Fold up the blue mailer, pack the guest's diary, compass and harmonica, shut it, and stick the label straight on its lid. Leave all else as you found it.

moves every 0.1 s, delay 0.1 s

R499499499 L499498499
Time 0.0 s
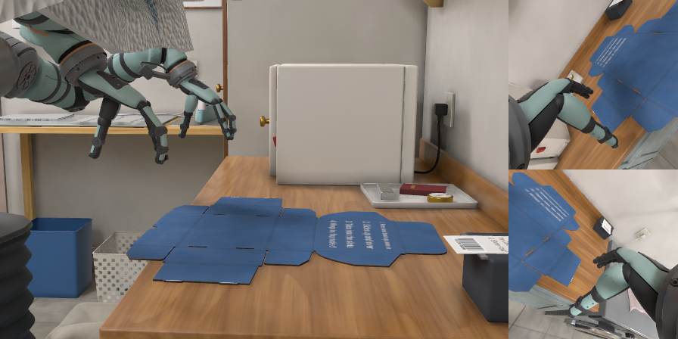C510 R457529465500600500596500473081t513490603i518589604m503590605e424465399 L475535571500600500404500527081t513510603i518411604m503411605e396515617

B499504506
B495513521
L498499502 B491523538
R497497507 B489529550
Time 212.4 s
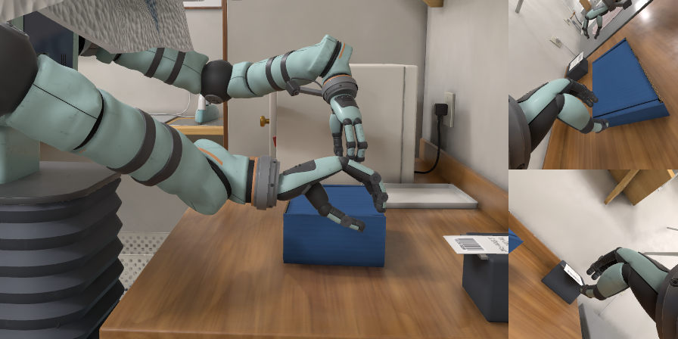C510 R535545438577564496564423496021t513522605i518556606m503556606e438499395 L540541528501600496470504595036t513485605i518436605m504436605e480509600

R526515501499500487500e517527524
R525508502499500491500
R522503501
R518501500
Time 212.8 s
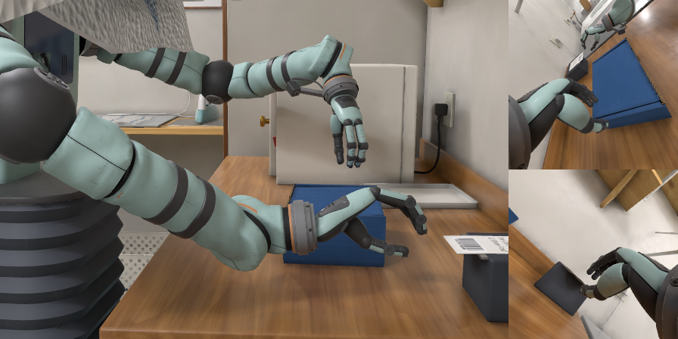C510 R547551437586550495550414498022t513522605i518557605m503556606e444510404 L540541528501600496470504595036t513485605i518436605m504436605e480509599

R510499501
hold
hold
R499498500
hold
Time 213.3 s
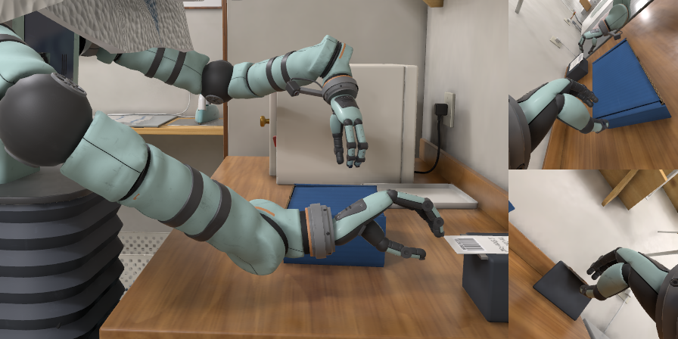C510 R551551438586550495550413498022t513522605i518557605m503556606e447512408 L540541528501600496470504595036t513485605i518436605m504436605e480509599

hold
R499498501 L499499501
L499499502
R499498501
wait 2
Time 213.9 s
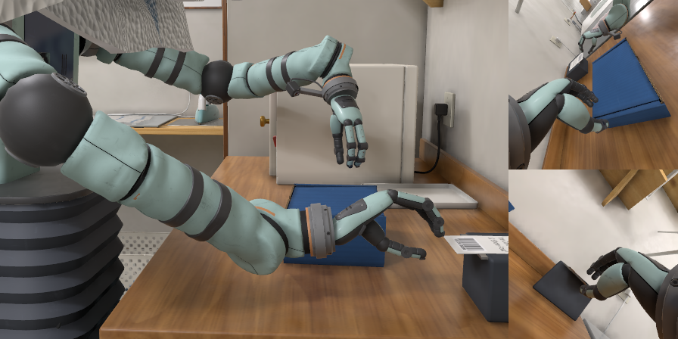C510 R551551438586550495550413498022t513522605i518557605m503556606e447512408 L540541529501600496470504595036t513485605i518436605m504436605e480509600

R505498501t500501500i500499500m500499500
R511499501t500502500i500498500
R513499501
R513499501501500500500t500501500i500499500
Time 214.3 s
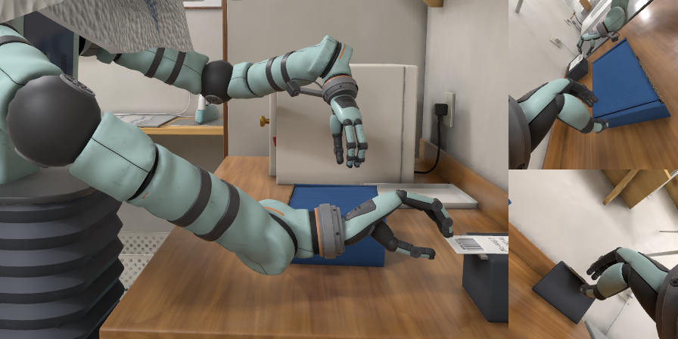C510 R555552438586550495550413498020t513523605i518556605m503556606e449512410 L540541529501600496470504595036t513485605i518436605m504436605e480509600

R513499501
R511499500
R506498501
hold
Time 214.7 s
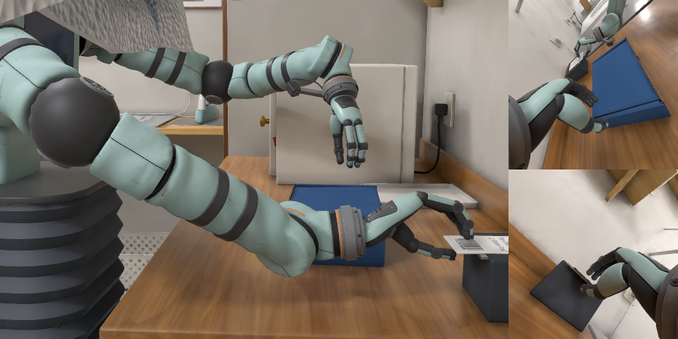C510 R561552438586550496550413497019t513523605i518555605m503555606e452513415 L540541529501600496470504595036t513485605i518436605m504436605e480509600

hold
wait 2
Rt500503500i500497500m500496500
Rt500505500i500495500m500494500
Rt500505500i500494500m500494500
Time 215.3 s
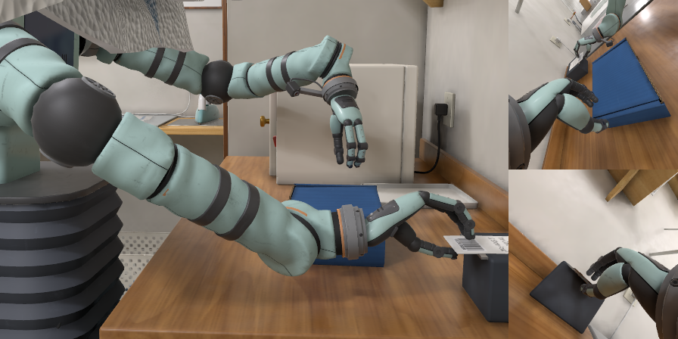C510 R561552438586550496550413497016t513525605i518554606m504553606e453513415 L540541529501600496470504595036t513485605i518436605m504436605e480509600

Rt500505500i500494500m500494500
Rt500505500i500494500m500494500
Rt500505500i500494500m500494500
Rt500505500i500494500m500495500
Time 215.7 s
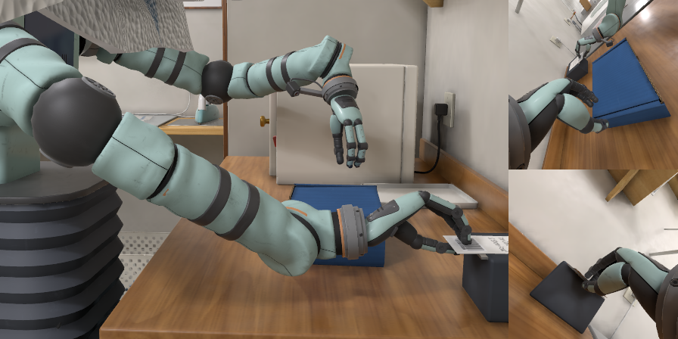C510 R561552438586550496550413497003t513531605i518547606m503546606e453513415 L540541529501600496470504595036t513485605i518436605m504436605e480509600

Rt500506498i500495498m500496498
R499499500t502521491i499486493m501492495
Rt504532481i498479488m501488492
Rt505534479i496477485m501486491
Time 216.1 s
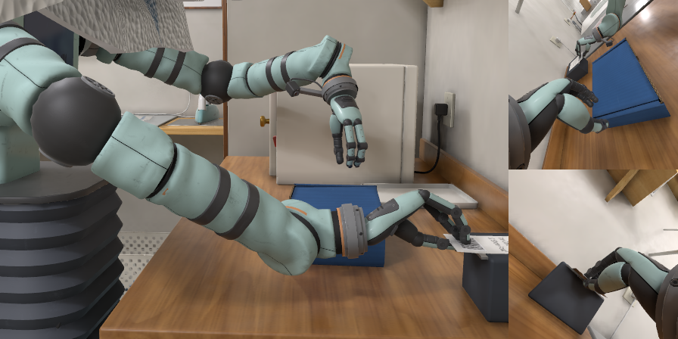C510 R561551438587550495550413497000t513533604i519544606m504545606e453513415 L540541529501600496470504595036t513485605i518436605m504436605e480509600

Rt504531480
hold
hold
Rt506530481m502485491
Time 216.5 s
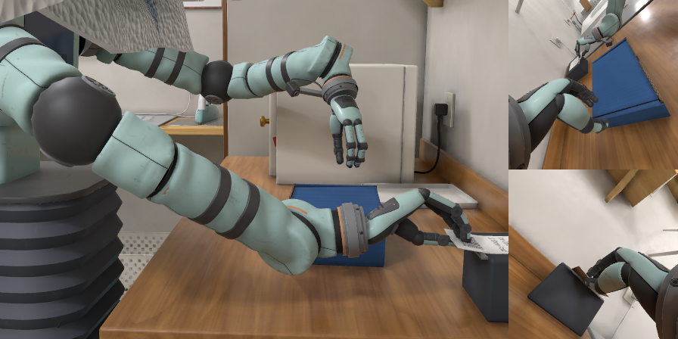C510 R561551438587549496549413497000t512536603i518544605m503545606e453513415 L540541529501600496470504595036t513485605i518436605m504436605e480509600

hold
R497501500e502498501
R492499500e499496495
R485495501e493496489
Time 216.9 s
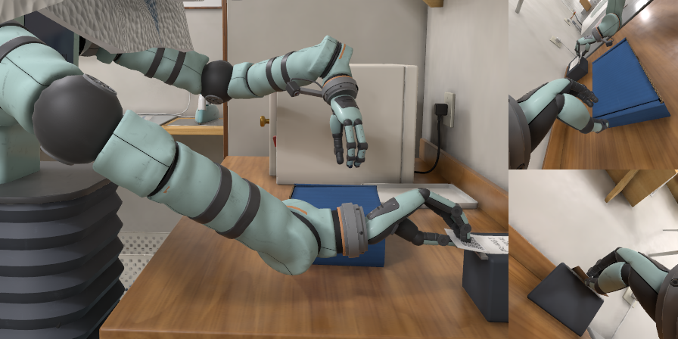C510 R561551438587549496549413497000t513536603i518544605m503545606e453512415 L540541529501600496470504595036t513485605i518436605m504436605e480509600

R479490501e489495484 L497497500
R478485501e489492484
R478480501
R480475501t504526484i498475485
